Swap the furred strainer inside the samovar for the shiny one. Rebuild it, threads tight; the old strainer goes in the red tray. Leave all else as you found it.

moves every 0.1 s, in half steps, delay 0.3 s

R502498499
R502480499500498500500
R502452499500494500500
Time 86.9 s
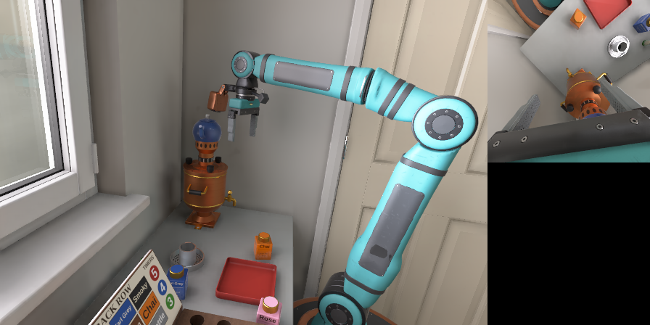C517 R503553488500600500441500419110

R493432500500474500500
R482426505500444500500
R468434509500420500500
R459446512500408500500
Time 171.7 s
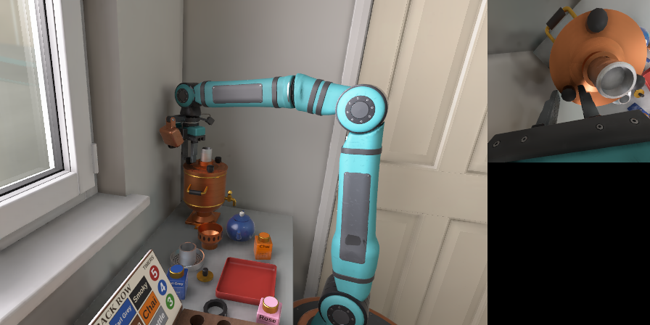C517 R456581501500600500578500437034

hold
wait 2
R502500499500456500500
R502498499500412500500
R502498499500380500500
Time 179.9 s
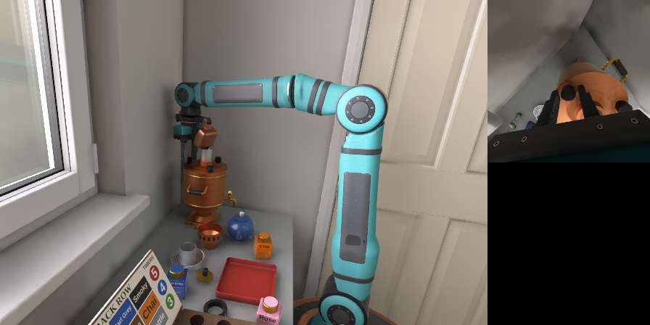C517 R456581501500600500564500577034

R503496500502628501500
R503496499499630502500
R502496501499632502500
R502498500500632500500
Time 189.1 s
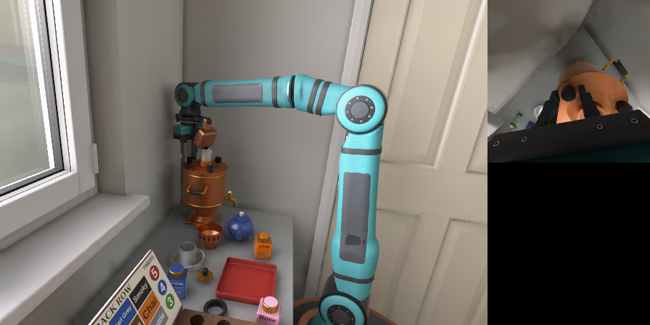C517 R456581501500600500562500579034

R502498499500586500500
R501496499500616500500
R503496500500628500500
R503496499500630500500
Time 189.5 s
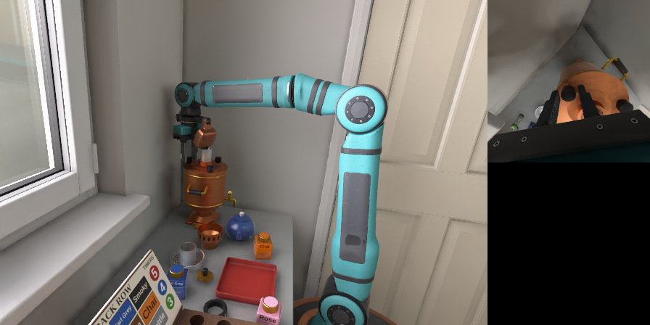C517 R456581501500600500572500569034

R503498499499632502500
R502498500500632502500
R502498500500624502500
R502496499500586500500
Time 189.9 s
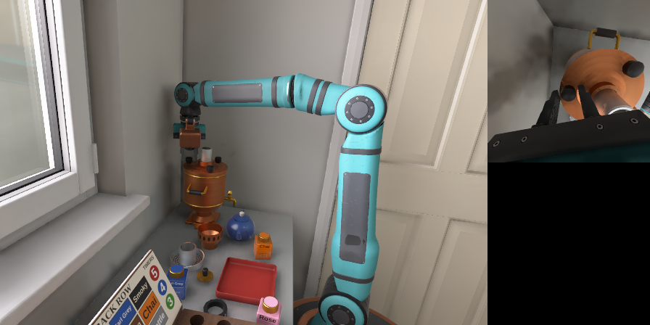C517 R456580501501600500600499500034

R502496499500544500500
hold
R502498499500502500466
hold
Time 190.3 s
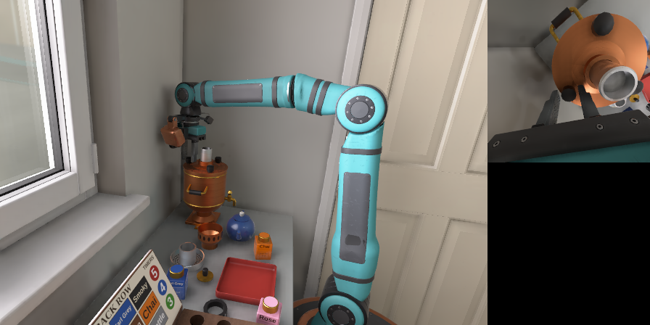C517 R456580501500600500578500438034

R502500499
hold
hold
hold
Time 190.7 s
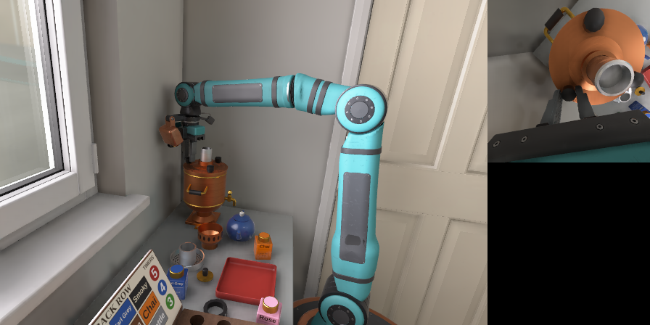C517 R456580501500600500578500437025

R503500500500456500500
R503500500500412500500
R502500499500380500500
R502500499500370500500
R502500499500368500500
R502500500500366500500
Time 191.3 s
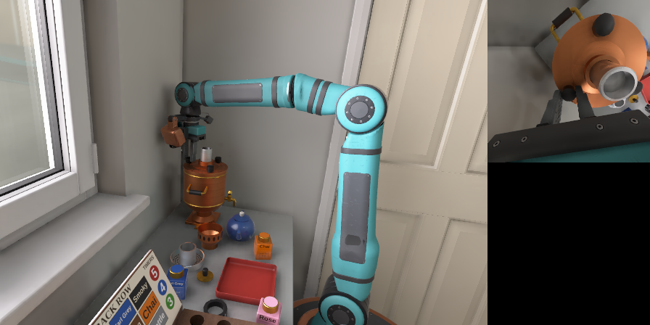C517 R456580501500600500593500463025

R502500498500368500500
R503500499500374500500
R503500499500412500500
R503500500500452500510
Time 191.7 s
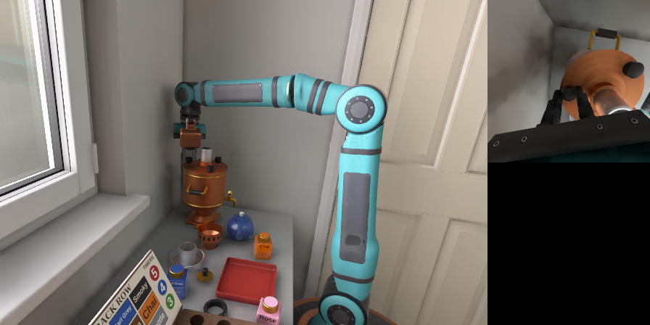C517 R456580501500600500592500540025

R504500499500484500509
hold
hold
R502496499500508500500
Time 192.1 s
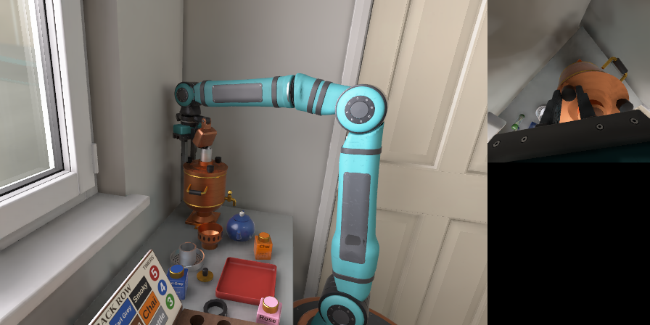C517 R456580501500600500562500578035

R500498500500544500500
R500498500500586500500
R501498499500616500500
R503496500502628501500
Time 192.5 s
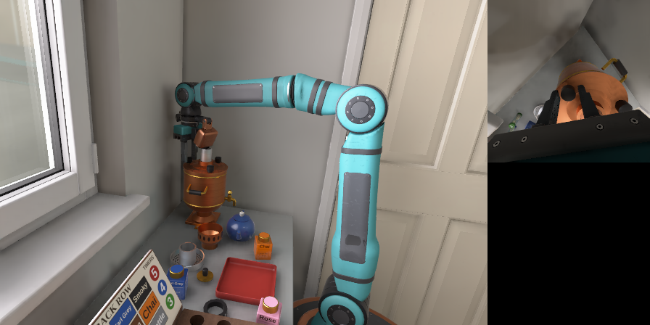C517 R456580501500600500564500577034

R503496499502630501500
R503498499499632502500
R502498500500632502500
R502498500500624502500
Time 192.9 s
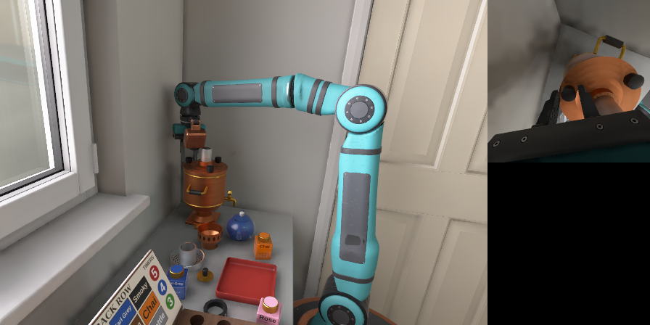C517 R456580501500600500598500520034

R502498499500586500500
R502498499500544500500
hold
R503498500500502500466
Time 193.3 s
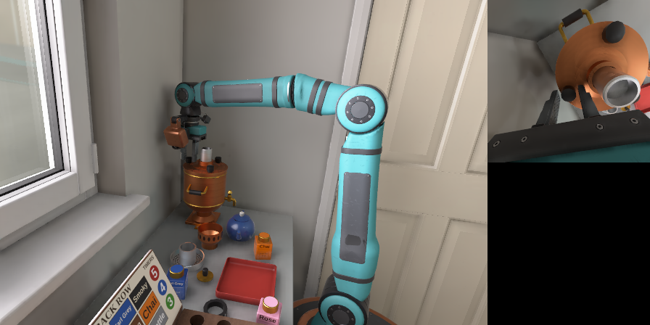C517 R456580501500600500584500446034

hold
hold
hold
hold
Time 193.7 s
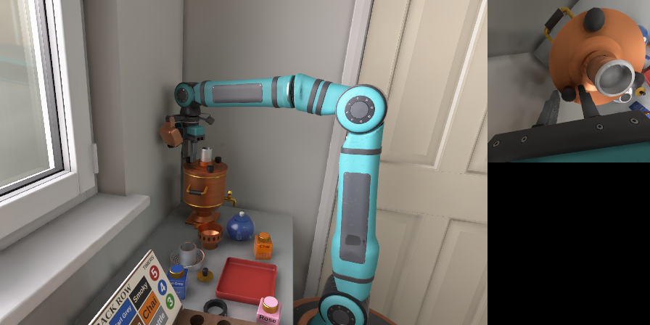C517 R456580501500600500578500437025

hold
R502498499500456500500
R502498499500412500500
R502498499500380500500
R502498499500372500500
R502498499500370500500
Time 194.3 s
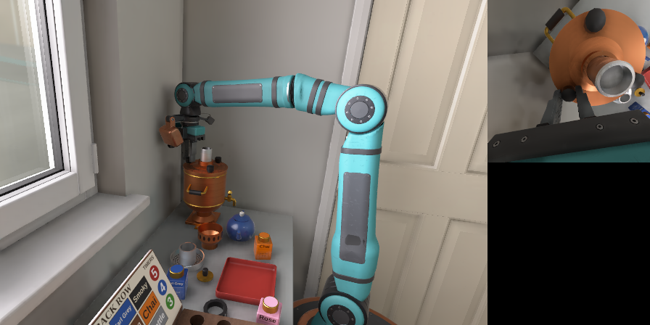C517 R456580501500600500585500448025

R502498500500368500500
R502498498500368500500
R503498499500376500500
R503498499500414500500
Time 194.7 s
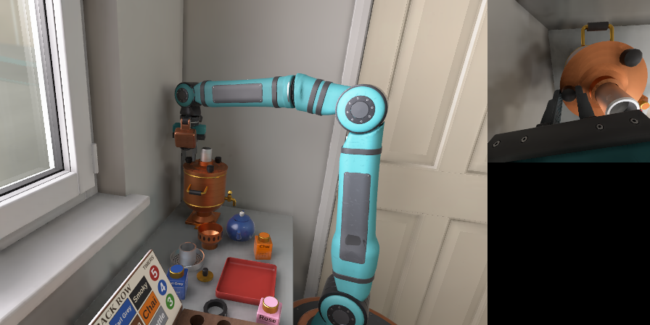C517 R456580501500600500598500522025

R504498498500456500510
R504498499500486500509
R502498499500504500500
R500498500500544500500
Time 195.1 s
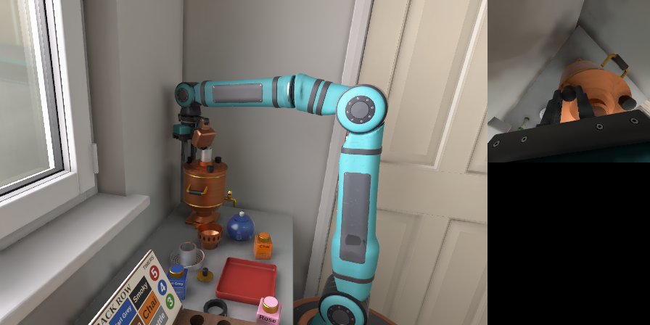C517 R456580501500600500564500577028

R500498500500586500500
R503498500500616500500
R503496500500628500500
R503496499500630500500
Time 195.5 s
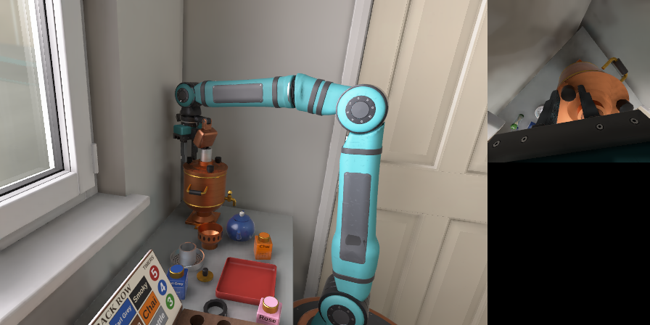C517 R456581501500600500572500569034

R503496499499632502500
R502498498500632502500
R502498500500624502500
R502498499500586500500
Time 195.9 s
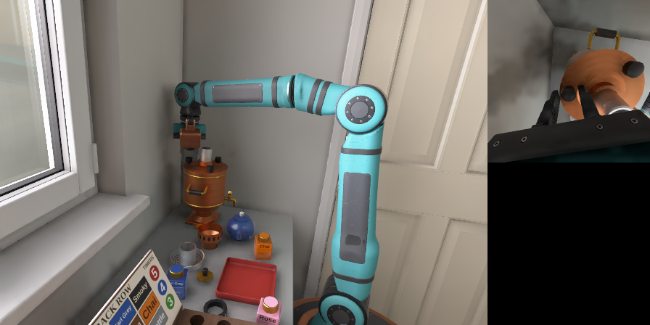C517 R456580501500600500600500500034

R502498499500544500500
hold
R502496499500504500466
R503498500
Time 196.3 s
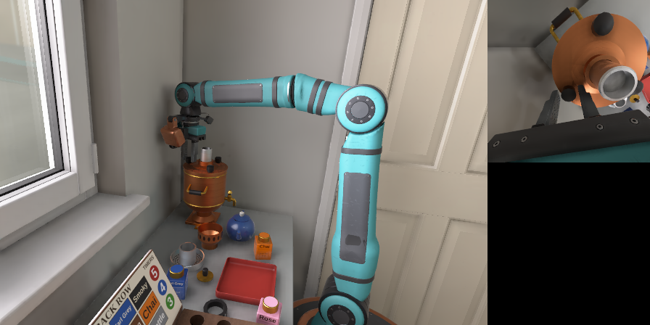C517 R456580501500600500579500439034

hold
hold
hold
hold
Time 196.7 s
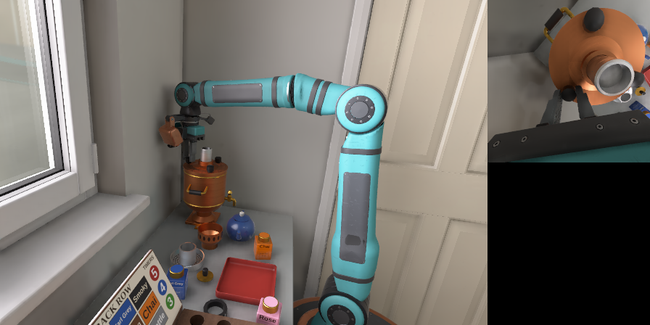C517 R456580501500600500577500436025

R503498500500454500500
R503498500500410500500
R502498499500378500500
R502498499500372500500
R502498499500370500500
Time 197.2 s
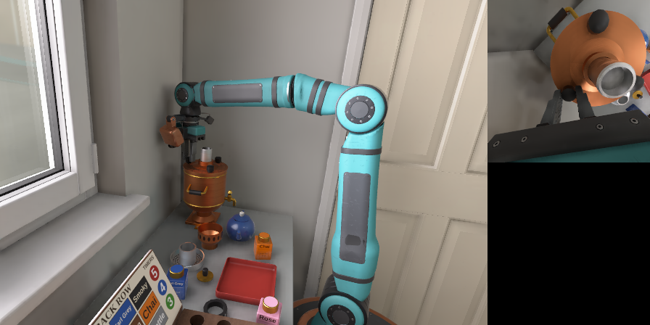C517 R456580501500600500590500455025

R502498500500370500500
R502498500500368500500
R503498499500376500500
R503498499500412500500
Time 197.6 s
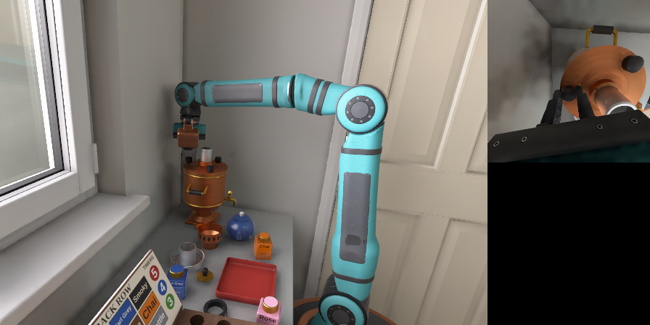C517 R456580501500600500595500531025

R503498500500456500510
R503498500500486500509
hold
hold
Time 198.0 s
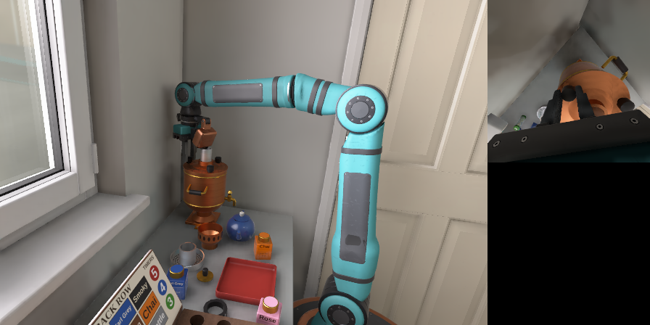C517 R456580501500600500563500578031

R502498499500508500500
R502498499500544500500
R502498499500586500500
R501498499500616500500
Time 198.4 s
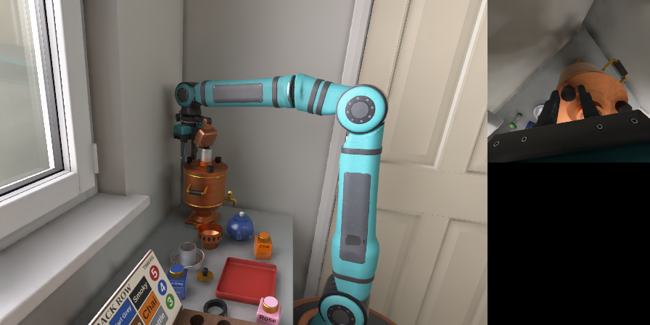C517 R456580501500600500562500578034

R503496500500628500500
R503496499500630500500
R503496499500632500500
R502498500500632502500
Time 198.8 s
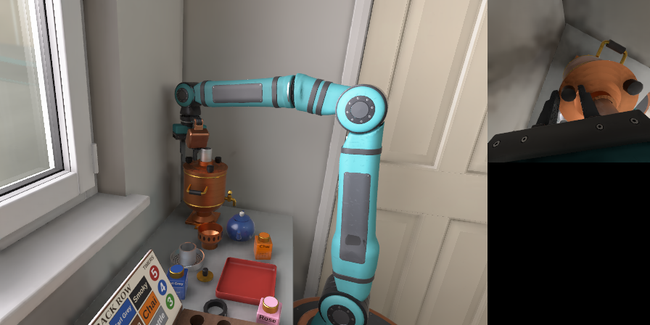C517 R456580501500600500595500530034

R502498500500624502500
R502498499501588502500
hold
R502498499500514500500
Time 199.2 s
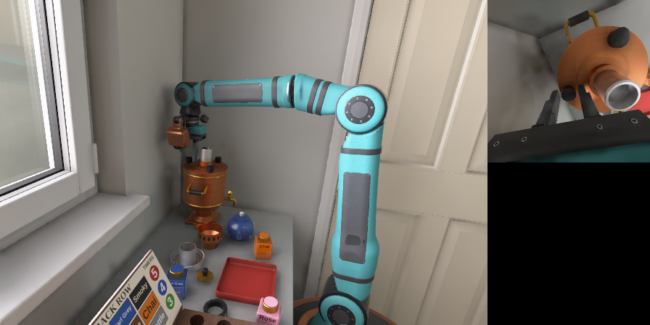C517 R456580501500600500588500453034

R503498500500502500466
hold
hold
hold
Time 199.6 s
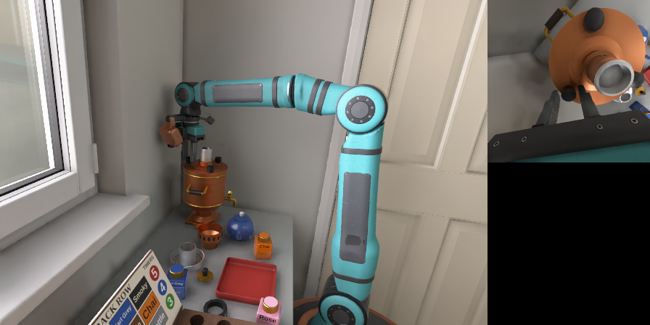C517 R456580501500600500577500437025

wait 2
R502498499500456500500
R502498499500412500500
R502498499500378500500
R502498499500370500500
R504498499500370500500
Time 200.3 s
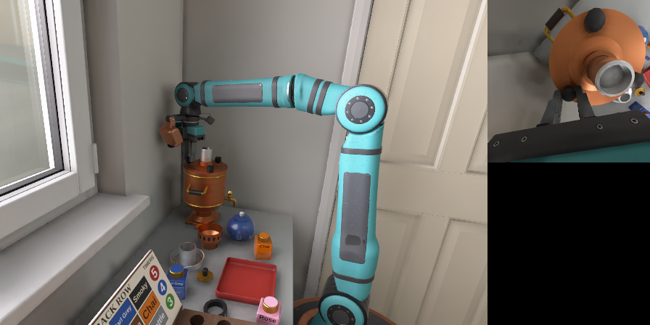C517 R456580501500600500585500447025

R504498500500370500500
R504498500500370500500
R503498499500376500500
R503498499500412500500
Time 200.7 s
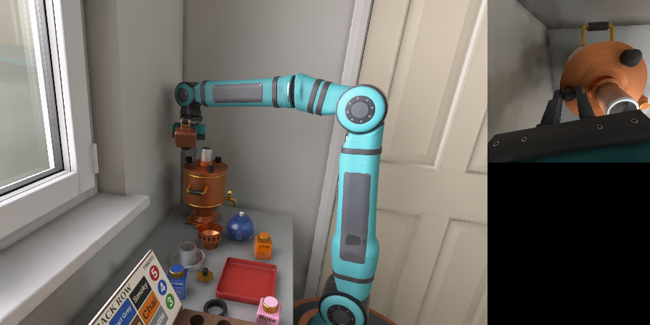C517 R456580501500600500598500522025

R503498500500454500510
R503498500500486500509
hold
hold
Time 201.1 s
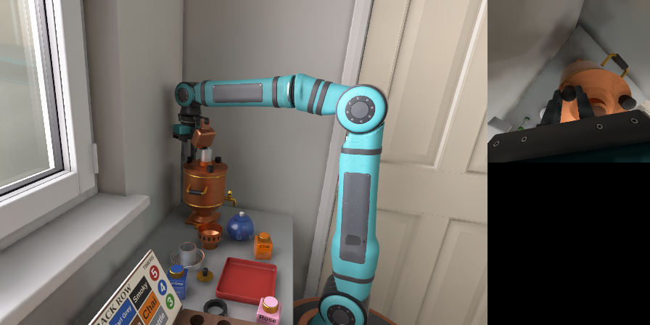C517 R456580501500600500564500577025

R502498499500508500500
R502498499500544500500
R502498499500586500500
R501496499500616500500
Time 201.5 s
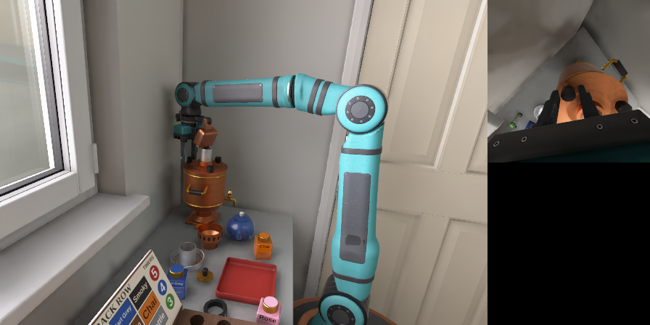C517 R456580501500600500563500578034

R503496500500628500500
R503496499500630500500
R503498499500632500500
R502498500500632502500
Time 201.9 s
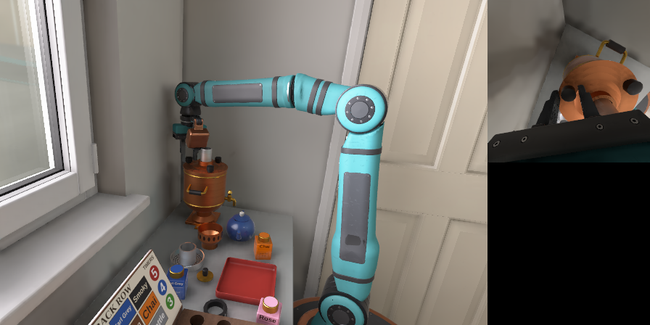C517 R456580501500600500596500530034

R502498500500624502500
R502496499501586502500
R502496499500544500500
hold
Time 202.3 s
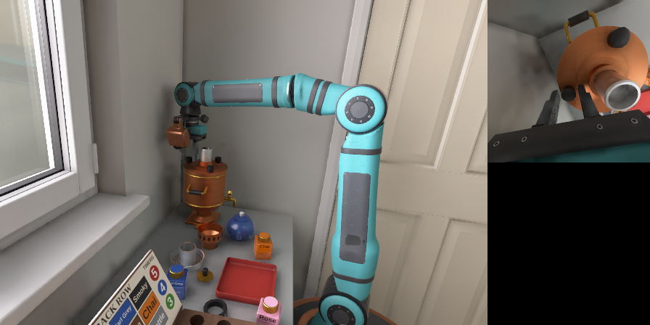C517 R456580501500600500588500453034

R502498499500502500466
hold
R502500499
hold
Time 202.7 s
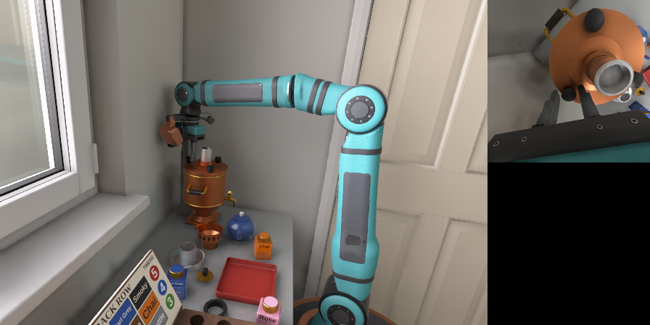C517 R456580501500600500578500437025

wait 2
R502500499500456500500
R502500499500412500500
R502500499500380500500
R502500499500370500500
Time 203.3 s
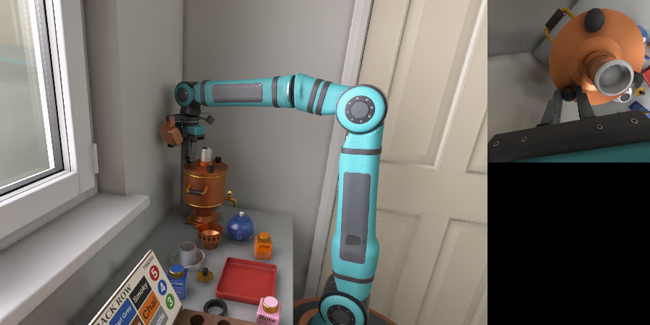C517 R456580501500600500581500441025

R504500499500368500500
R504500500500368500500
R502500498500368500500
R503500499500374500500
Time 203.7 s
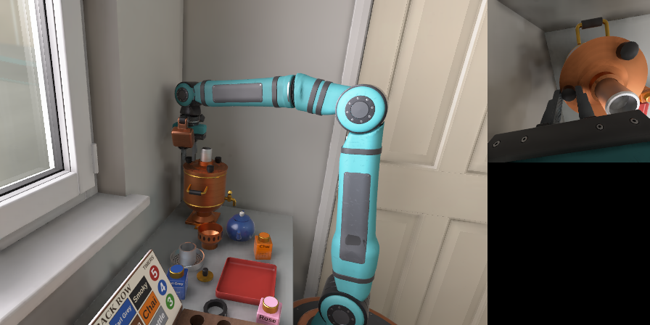C517 R456580501500600500599500511025

R503500499500410500500
R503500500500452500510
R504500499500484500509
hold
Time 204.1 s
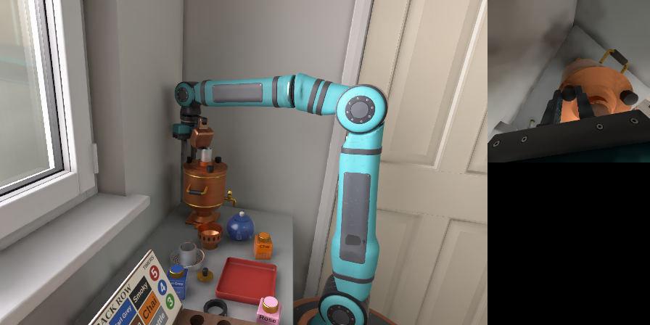C517 R456580501500600500567500574025

hold
R502496499500506500500
R500498500500538500500
R500498500500576500500
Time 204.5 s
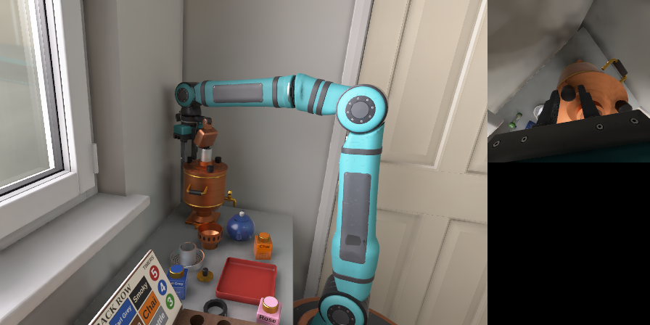C517 R456580501500600500562500579034

R501498499500602500500
R503496500500612500500
R503496499500614500500
R503498499500614500500
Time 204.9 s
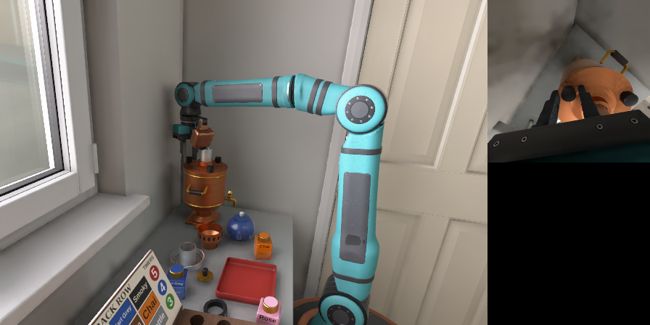C517 R456580501500600500590500545034

R502498498500614502500
R502498500500608502500
R502498500500576502500
R502498499500540500500
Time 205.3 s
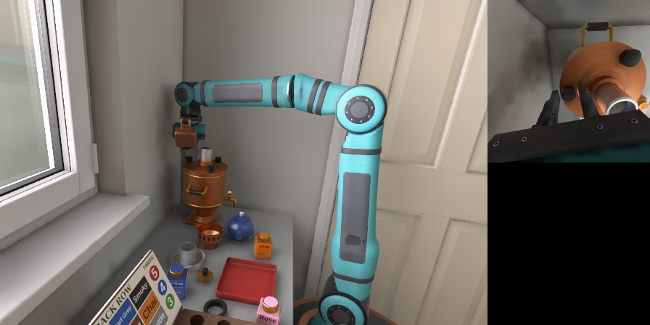C517 R456580501500600500599500486034

hold
R502498499500502500466
hold
hold
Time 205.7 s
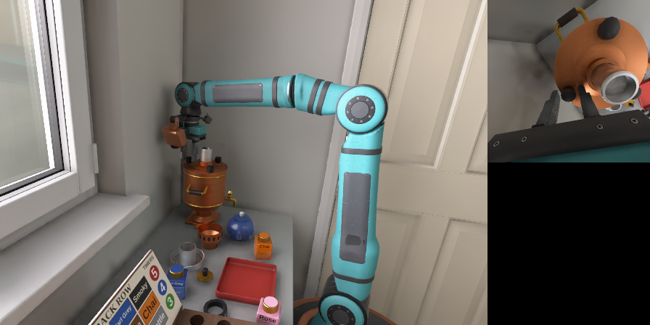C517 R456580501500600500588500453033

hold
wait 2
R502498499500464500500
R502498499500430500500
R502498499500404500500
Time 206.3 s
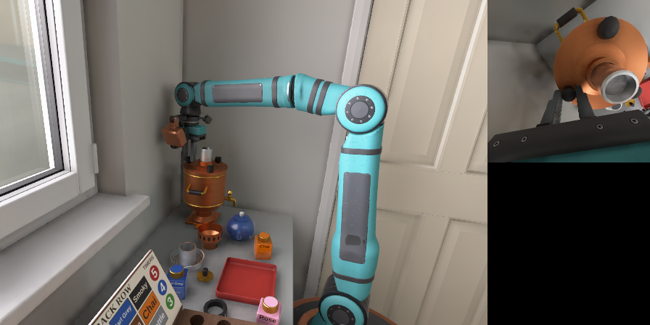C517 R456580501500600500589500453025

R502498499500398500500
R502498500500398500500
R502498500500398500500
R502498500500396500500
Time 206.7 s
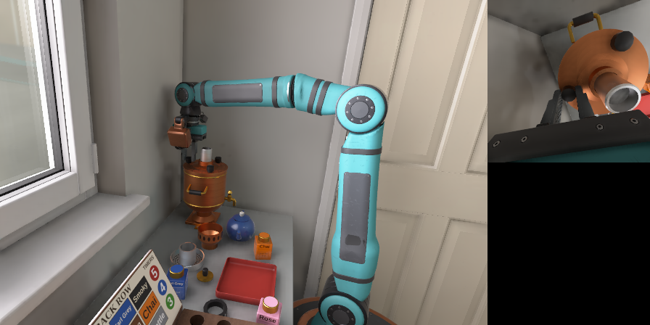C517 R456580501500600500600500492025

R503498499500400500500
R503492499500418500500
R503488500500440500500
R503488500500466500500
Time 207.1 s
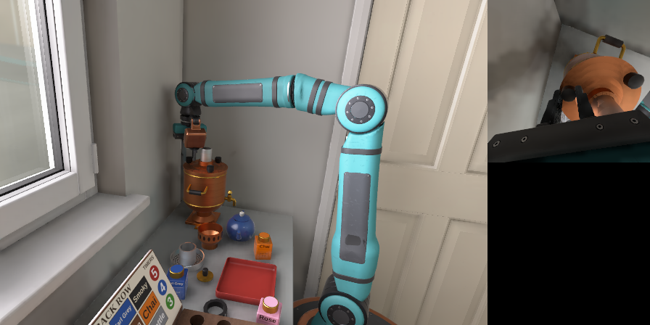C517 R456580501500600500585500552025

hold
hold
hold
hold
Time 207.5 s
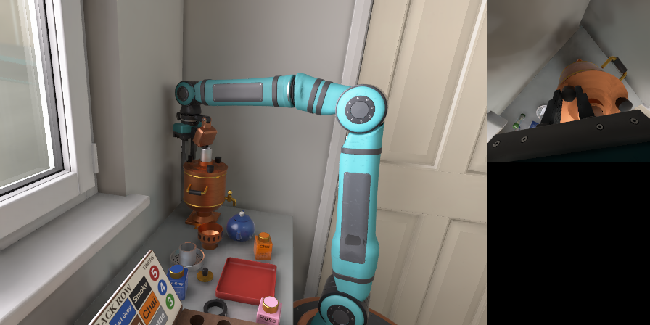C517 R456579501500600500563500578025

R502478499
R503458495
R505448478501504502500
R509454457500506500500
R512476426500510500500
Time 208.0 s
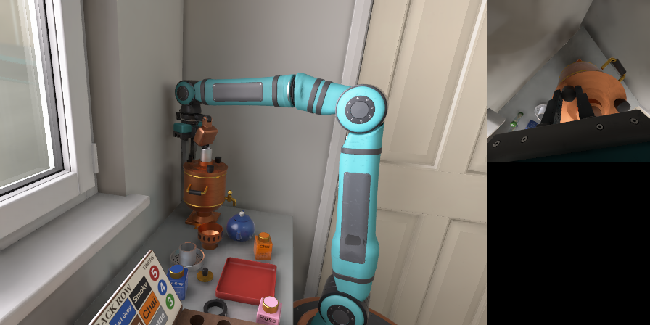C517 R456577501500600500562500578025

R519498401500512500500
R528520384500514500500
R534534382500516500500
R541542386500518500500
